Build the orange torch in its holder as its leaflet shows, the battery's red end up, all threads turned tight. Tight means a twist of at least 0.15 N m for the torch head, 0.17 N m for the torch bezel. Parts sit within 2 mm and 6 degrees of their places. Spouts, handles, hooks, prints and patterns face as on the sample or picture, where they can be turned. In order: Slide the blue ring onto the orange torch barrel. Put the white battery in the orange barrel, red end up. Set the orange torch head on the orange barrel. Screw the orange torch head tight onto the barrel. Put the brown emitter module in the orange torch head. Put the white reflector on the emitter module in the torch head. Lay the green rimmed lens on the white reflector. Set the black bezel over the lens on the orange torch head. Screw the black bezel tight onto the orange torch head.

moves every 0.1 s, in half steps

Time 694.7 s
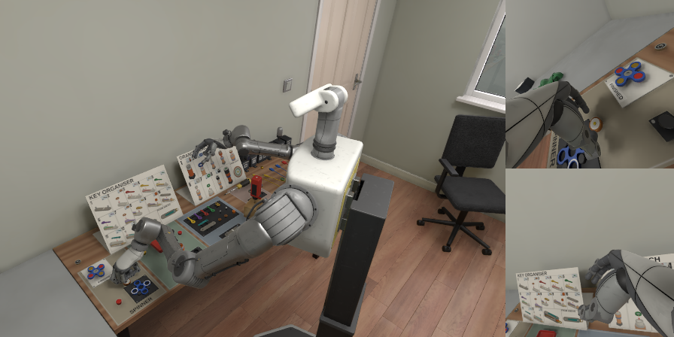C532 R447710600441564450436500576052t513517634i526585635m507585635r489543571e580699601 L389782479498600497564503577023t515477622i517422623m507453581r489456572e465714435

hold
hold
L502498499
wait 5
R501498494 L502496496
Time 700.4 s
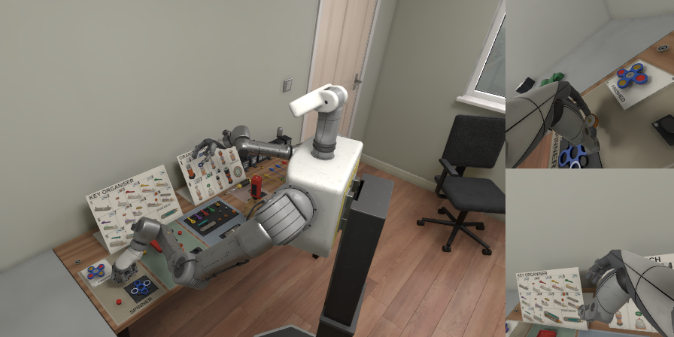C532 R446710600441564451436500577052t513517634i526585635m507585635r489543571e580699601 L388780478498600498564503577014t516470622i518429623m507452570r489454562e465715434

L506470501500508500500
L512454503500520500500
L519442508500534500500
L530436515502550499500e491502433
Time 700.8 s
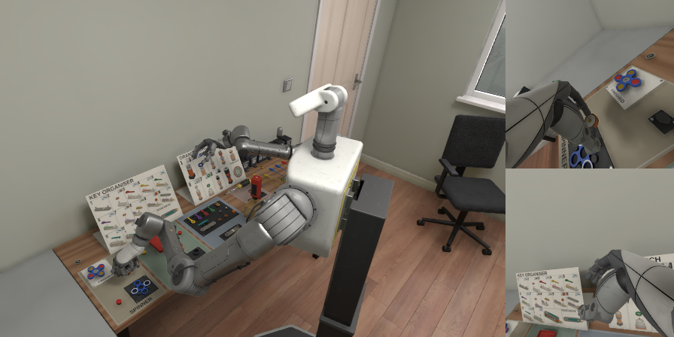C532 R446710600441564450436500576052t513517634i526585635m507585635r489543571e580699601 L391771480497600498574504567014t516470622i518429623m507452570r489454562e465716427

L539436518500564497500
L548442523500574497500
L555448528502580499500e490488419
L557456531502584499500e487480421
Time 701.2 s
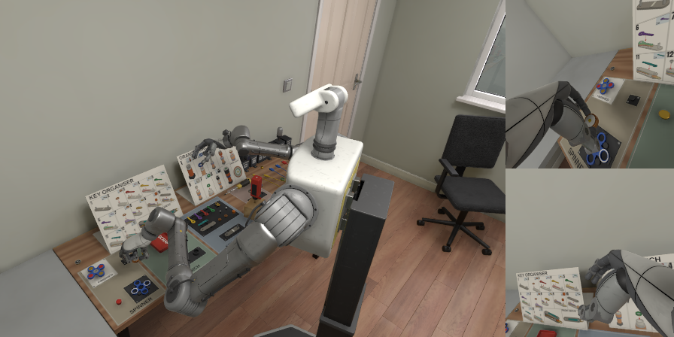C532 R446710600441564450436500576052t513517634i526585635m507585635r489543571e580699601 L400759485497600499598503521013t516470622i518429623m507452570r489454562e464716410

L560466532502586499500e483474427
L562474533502586499500e482470435
L564480533502584499500e478466443
L567484537502584496500
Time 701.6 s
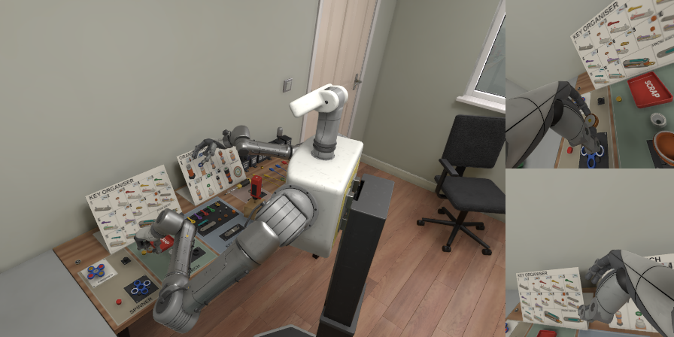C532 R446710600441564450436500576052t513517634i526585635m507585635r489543571e580699601 L413753493497600501592503460013t516470622i518429623m507452570r489454562e460710395

L567490537502584496500
L567494537503578498500
L567502537503568498500
L559510533503554498500
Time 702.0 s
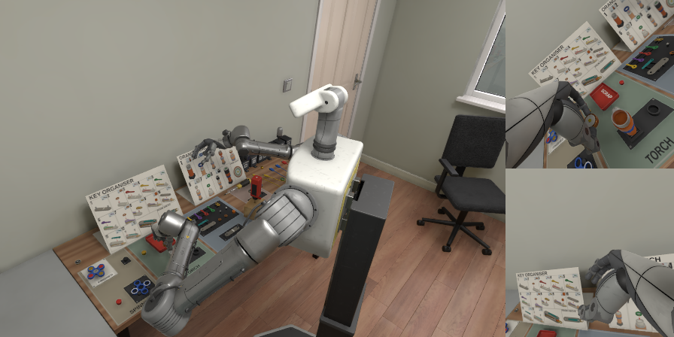C532 R446710600441564451436500577052t513517634i526585635m507585635r489543571e579699601 L427752501498600502556503417013t516470622i518429623m507452570r489454562e455702391

L552514528500544497500
L539516520500530497500e484484512
L524516514502518499500
L512510506502508499500
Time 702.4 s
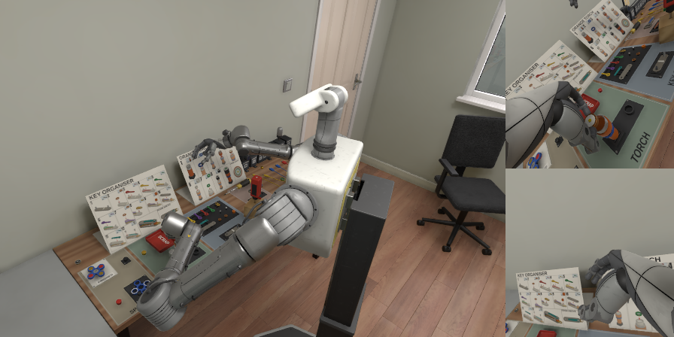C532 R446710600441564451436500577052t513517634i526585635m507585635r489543571e580699601 L436756505500600502535502406013t516470622i518429623m507452570r489454562e452700392

hold
hold
hold
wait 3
L500500500
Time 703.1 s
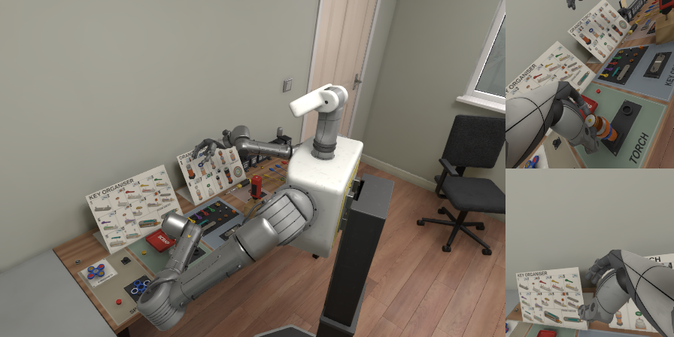C532 R446710600441564451436500577052t513517634i526585635m507585635r489543571e580699601 L436756506500600502534502406013t516470622i518429623m507452570r489454562e452700393

hold
hold
hold
L502500499
L503504498
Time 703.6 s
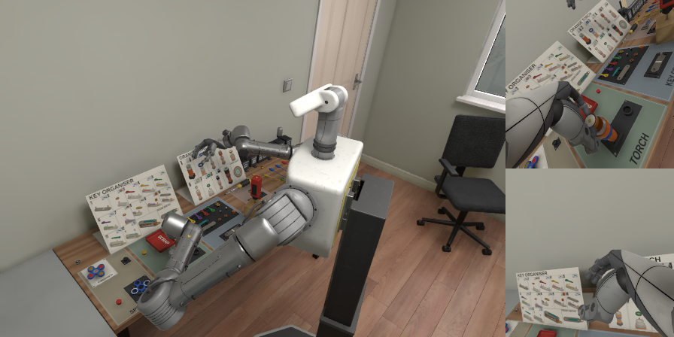C532 R446710600441564451436500577052t513517634i526585635m507585635r489543571e580699601 L436757506500600503534502406013t516470622i518429623m507452570r489454562e452700393

L503506498
L503506498
L503506498
L503508498
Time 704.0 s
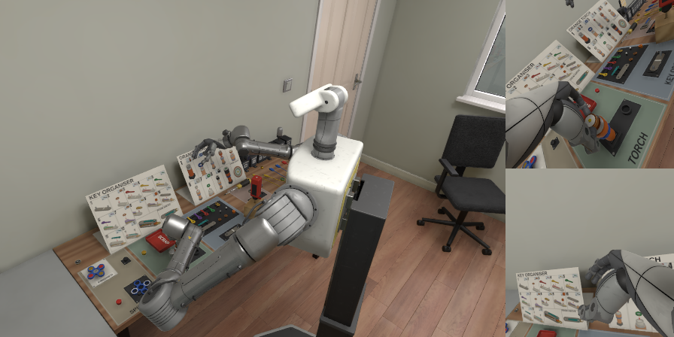C532 R446710600441564451436500577052t513517634i526585635m507585635r489543571e580699601 L437759506500600503534502406013t516470622i518429623m507452570r489454562e453701393

L502510499
L502510499
L500506497
L500506497
